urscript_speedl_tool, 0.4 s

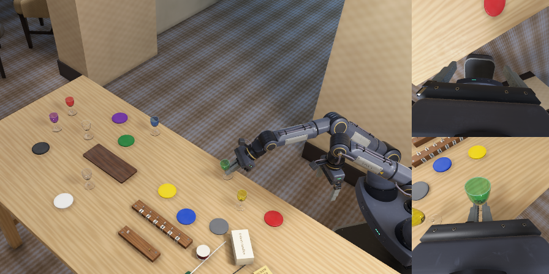R 155 1480 1325, -72 67 -19, -25 0 97, 7. L 514 1330 1126, 0 100 0, -25 0 97, 110. Base. Camera 2346, 3 69 72, 100 -4 0

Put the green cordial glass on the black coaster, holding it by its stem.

speedl(in_tool([0.037, -0.001, -0.034, 0.00, 0.00, 0.00]), a=5) # right
rq_move(239) # right
speedl(in_tool([0.000, 0.000, -0.051, 0.00, 0.00, 0.00]), a=5) # left
rq_move(0) # left
set_base([0.000, 0.000, 0.000])
